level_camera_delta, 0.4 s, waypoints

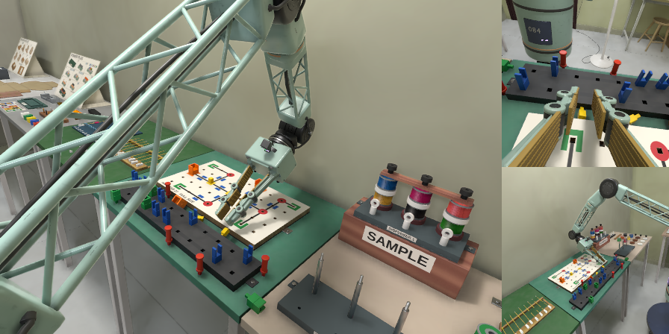R -28 480 707, -56 56 -61, -74 0 68, 25. Base. Camera 530, 3 43 90, 100 -7 0

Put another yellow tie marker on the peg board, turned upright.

R500534500500500500499 B500500500
